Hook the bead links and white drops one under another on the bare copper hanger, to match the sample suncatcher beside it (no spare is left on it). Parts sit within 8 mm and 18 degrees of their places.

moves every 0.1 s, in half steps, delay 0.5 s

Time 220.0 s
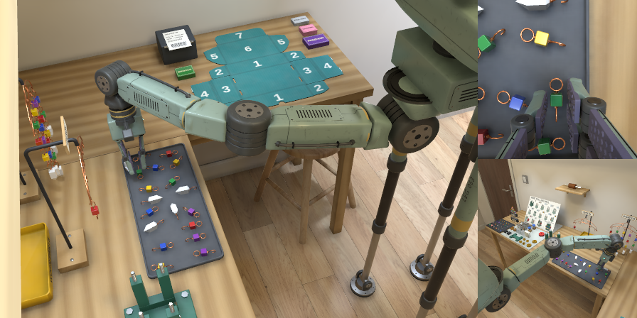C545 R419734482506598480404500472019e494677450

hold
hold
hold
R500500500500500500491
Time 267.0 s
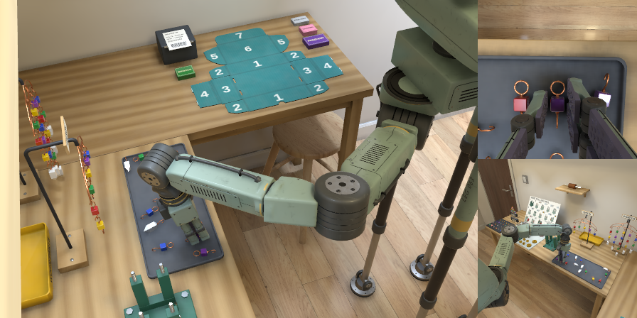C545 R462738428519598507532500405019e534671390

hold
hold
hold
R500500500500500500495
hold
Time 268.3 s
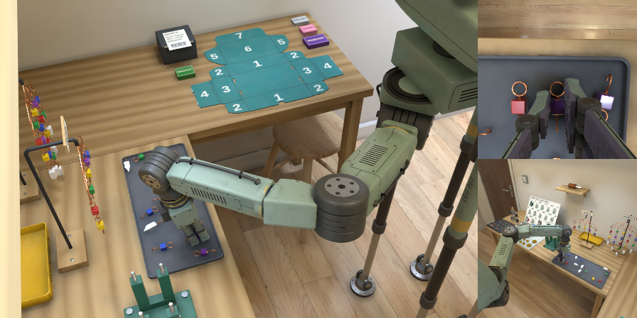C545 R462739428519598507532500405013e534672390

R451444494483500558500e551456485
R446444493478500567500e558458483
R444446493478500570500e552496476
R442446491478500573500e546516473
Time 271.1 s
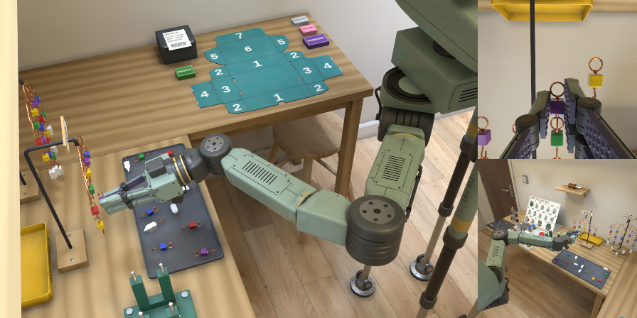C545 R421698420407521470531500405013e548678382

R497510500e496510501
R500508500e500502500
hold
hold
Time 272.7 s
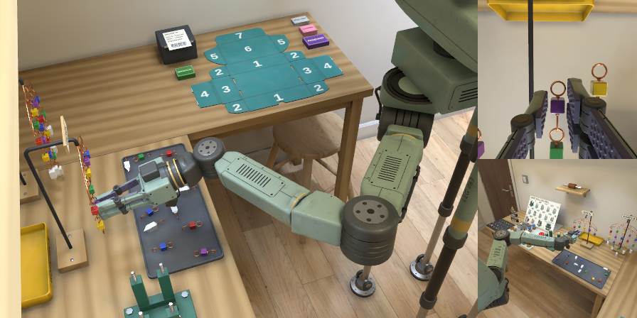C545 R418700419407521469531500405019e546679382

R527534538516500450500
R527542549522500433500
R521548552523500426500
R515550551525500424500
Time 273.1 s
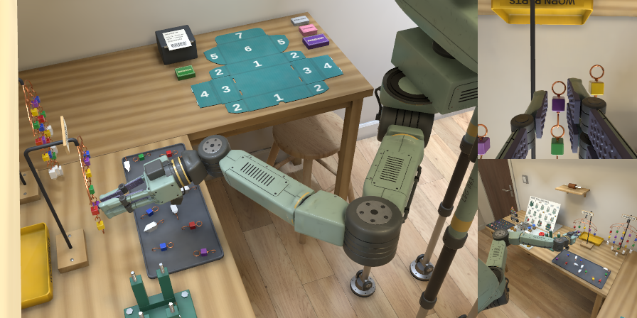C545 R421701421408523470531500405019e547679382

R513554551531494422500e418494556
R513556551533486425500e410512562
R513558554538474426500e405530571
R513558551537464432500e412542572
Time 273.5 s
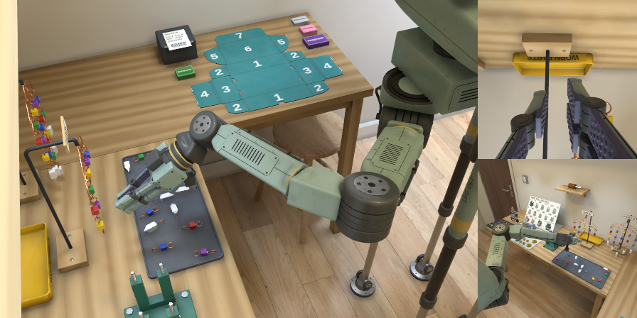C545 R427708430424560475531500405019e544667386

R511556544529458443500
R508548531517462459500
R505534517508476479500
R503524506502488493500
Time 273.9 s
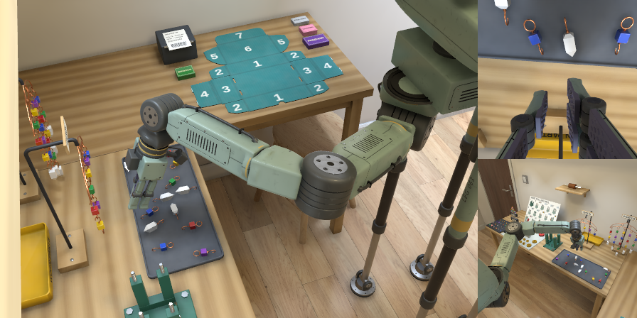C545 R430720440469595490539503408019e527665397

R500514500500496500500
R500508500
R500504500
hold
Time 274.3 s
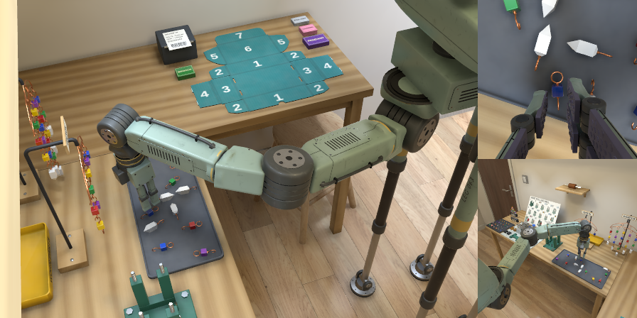C545 R432731449507600506563500423019e512674410

hold
R499506499
R499512499
R500518497
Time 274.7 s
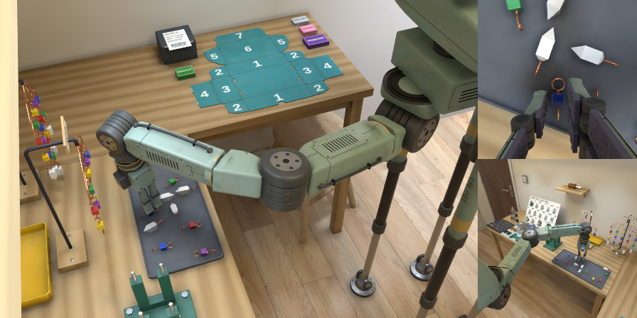C545 R432733449508599507566500425019e511676411

R500522497
R500520500
R500514500
R500508500
hold
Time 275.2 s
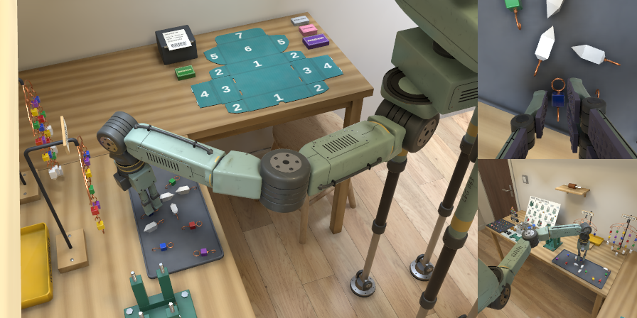C545 R432735449508599507566500424019e511677411

hold
hold
R500498500500500500491
hold
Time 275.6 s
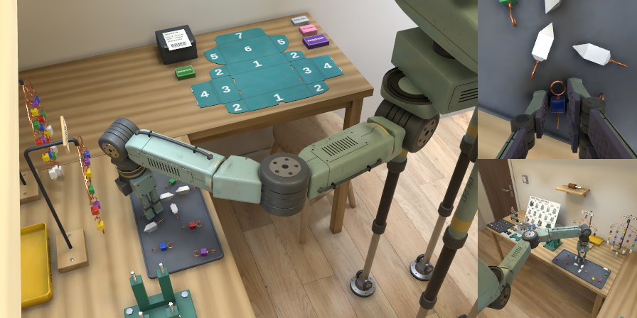C545 R432739449508599507566500424019e511679411

R500500500
hold
R500500500500500500495
hold
hold
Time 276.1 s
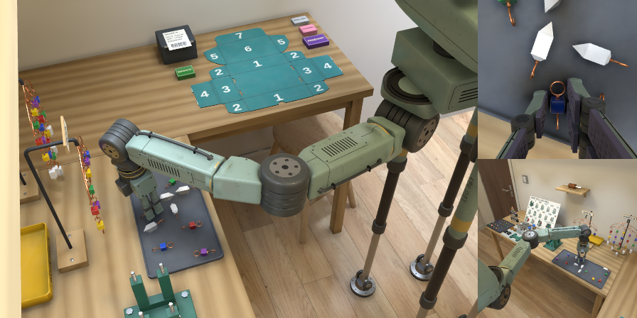C545 R432739449508599507566500424017e511680411

R500498500
R500490500500502500500
R500476500e500482503
R499462496498512507500e509470495
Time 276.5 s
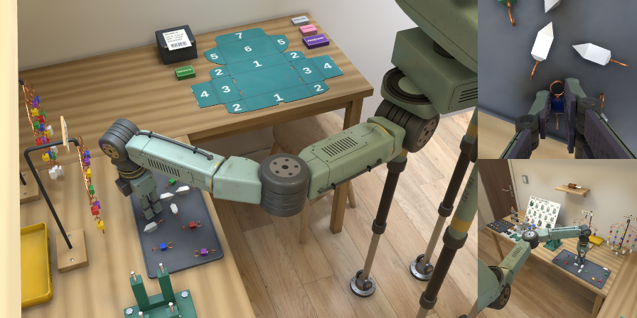C545 R432739449508599507566500424013e511680411

R495454491492526518500
R492448486483536532500
R489444480476542547500
R488444476471536557500
R487446474470526564500e574456444
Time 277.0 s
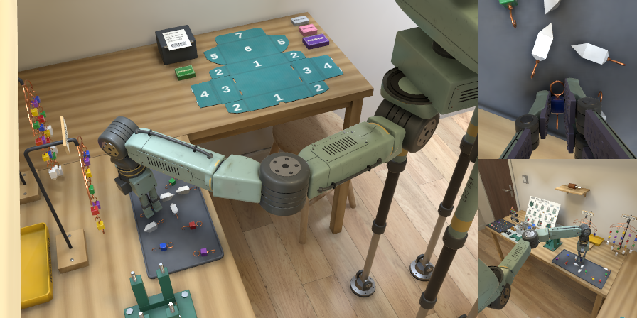C545 R432737449508599507565500424013e511678411

R487448474471514568500e574460450
R488448473474506571500
R487448474477502571500
R485450476477502571500
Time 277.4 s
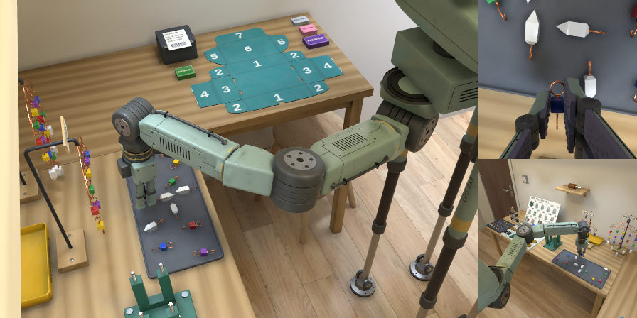C545 R430726446485599496544503410013e518670404

R482450475478500570500e529528473
R478454474478500567500e515546478
R478460477481500559500e503556483
R481472480487500545500e499546490
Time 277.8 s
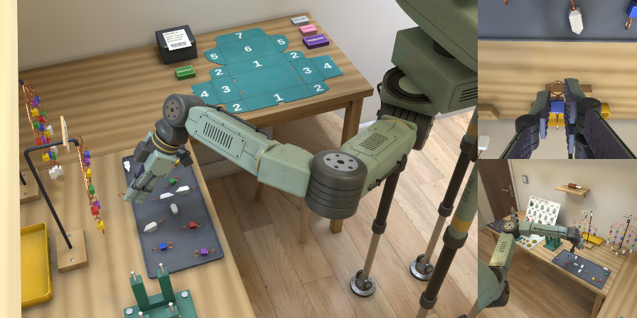C545 R427714440439577480532500405013e533662394

R485484487492498527500e494528497
R487494493495498513500
R490498495
R493500496
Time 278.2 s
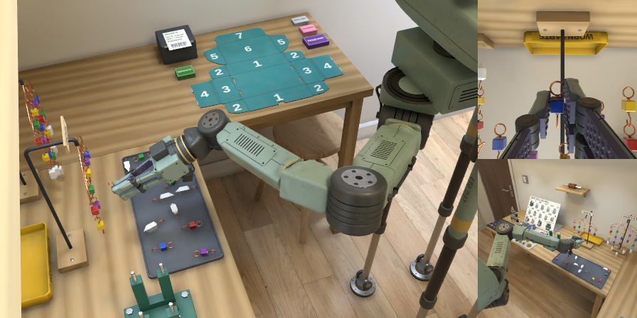C545 R423703434409528471531500405013e540671387

hold
hold
hold
R496492498
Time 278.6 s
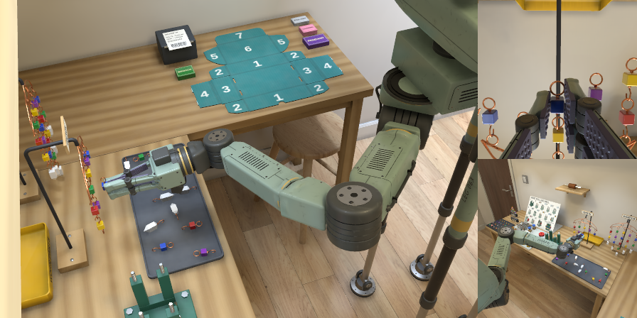C545 R421700432405511469531500405013e539674386

R492486497
R487484495
R487490495
R485494495
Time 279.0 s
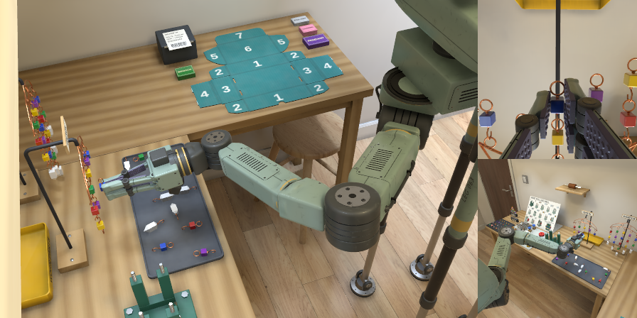C545 R420700431406511469531500405013e539675387

R486498497
R489504497
R492508497
R496510498e499498501
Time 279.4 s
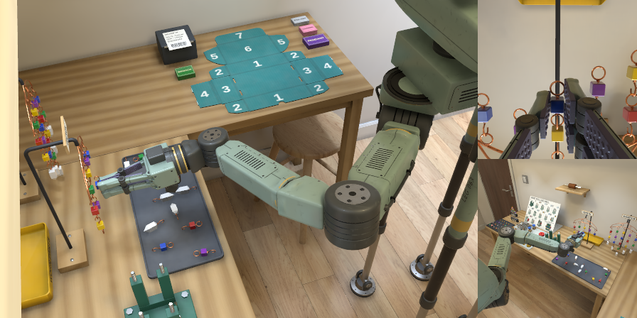C545 R418697431406511469531500405013e539674387

R499510501e499498501
hold
R500502500
hold
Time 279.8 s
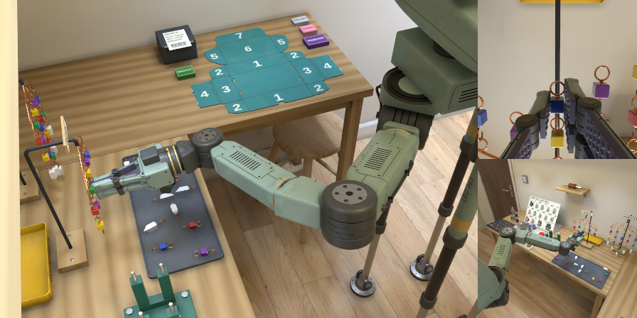C545 R415697430406511469531500405013e537674388

hold
R500500500500500500510
R500500500500500500506
hold
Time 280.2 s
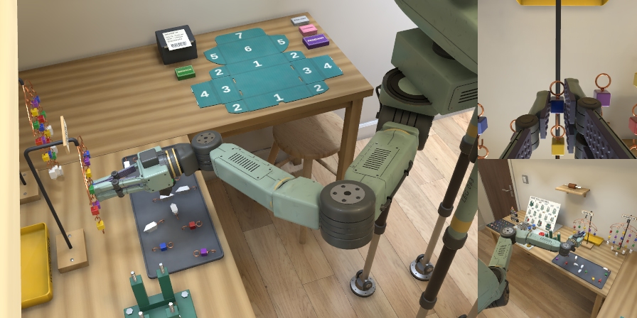C545 R415699430406511469531500405013e537675388

hold
hold
R503500500
R508500503
R518500508
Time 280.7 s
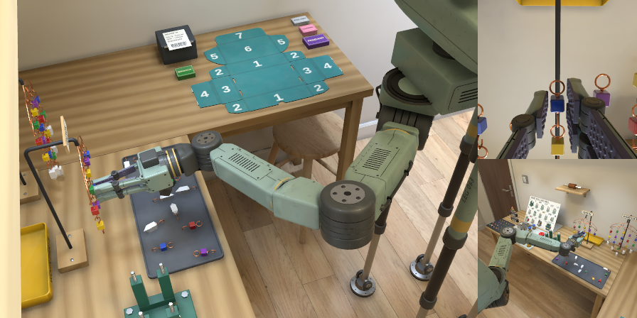C545 R415699430406511469531500405019e537675388

R526504519502500493500
R532510533506500480500e501470504
R534520553511500465500e487454518
R539530582517500445500e469444534
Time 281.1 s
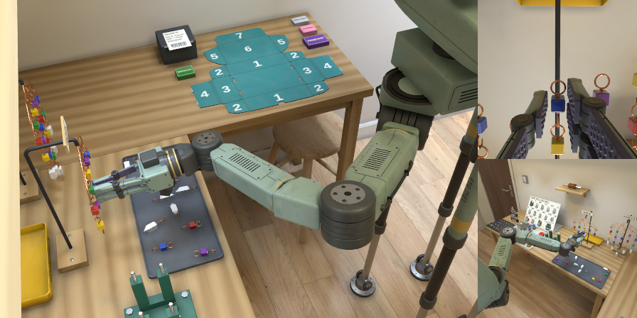C545 R415699430406511469531500405019e537675388

R538542602522500433500e452450548
R534546611523500426500e435464562
R531548614525500422500e423482573
R528548614526500420500e416506580
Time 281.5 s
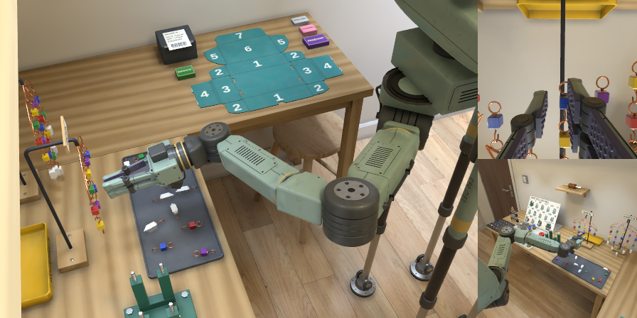C545 R421700435407520470531500405019e538672388

R528550611525500422500e414522587
R528554614525500422500e412534599
R528554611523500423500
R527554607523502426500
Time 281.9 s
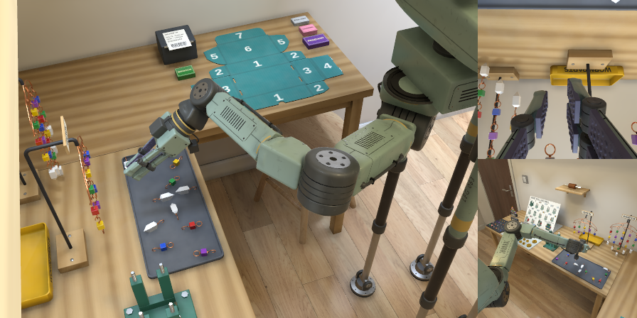C545 R428709457429566477531500405019e528663397

R523552591520500440500
R518546571514500457500
R513538548509500475500
R505526523505500490500
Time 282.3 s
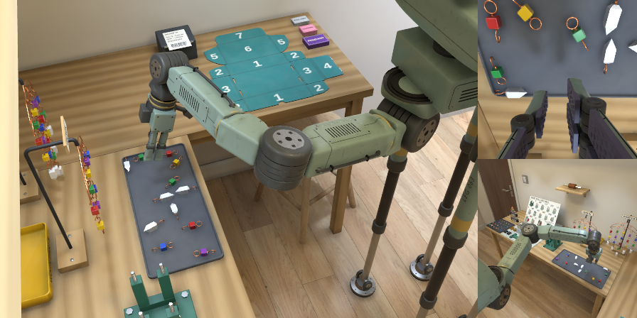C545 R434720481477597492531500405019e510666415

R501516507
R499510501e500498500
hold
hold
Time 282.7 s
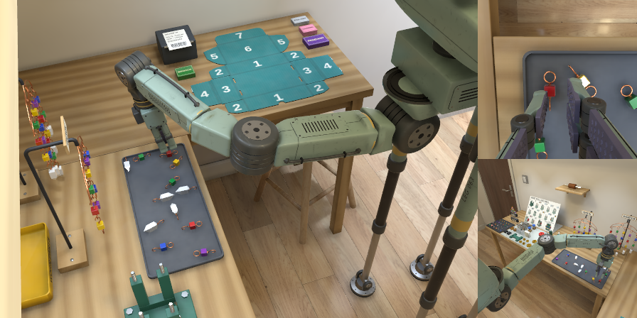C545 R438730499518598505530500405019e497678437

hold
R500506500500498500500
R500514497
R500520497
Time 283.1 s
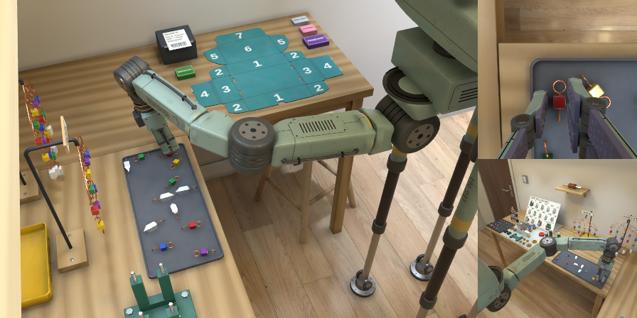C545 R439734501520598506530500405019e496681440

R500522497
R501520499
R500516500
hold
R500502500
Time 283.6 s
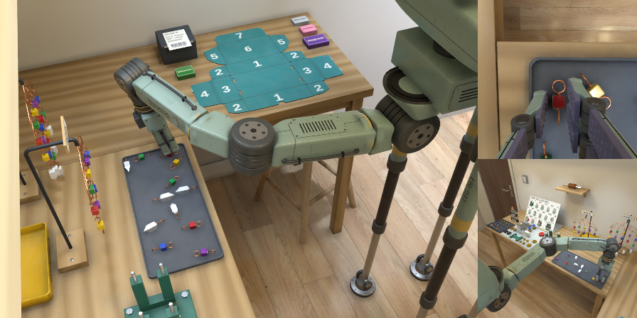C545 R439736500520598507531500405019e496682439

hold
hold
R500500500500500500491
hold
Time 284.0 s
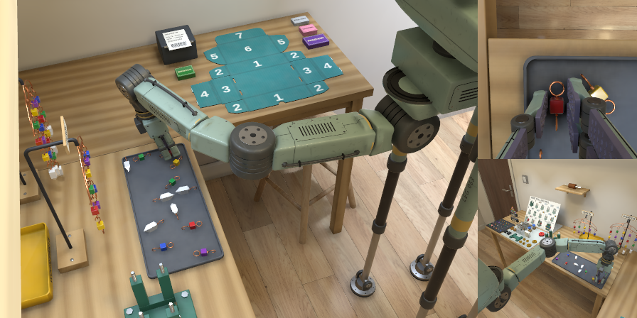C545 R439739500520598507531500405019e496684439

hold
hold
R500500500500500500495
hold
hold
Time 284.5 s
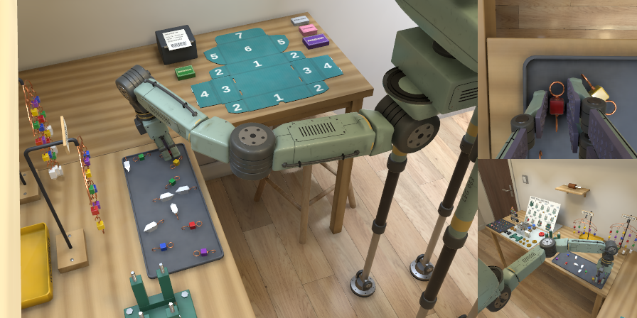C545 R439739500520598507531500405018e496684439

R500498500
R500494500
R499482499
R497470494497500503500
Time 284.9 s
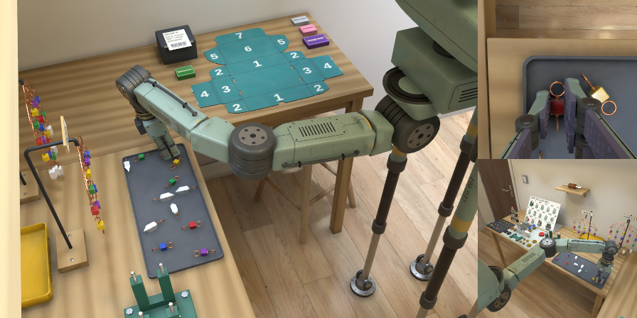C545 R439739500520598507531500405013e496684439

R494458479495500513500
R486452459492500524500e520454457
R478446436487500542500
R474444420483500558500
R471442411480500566500
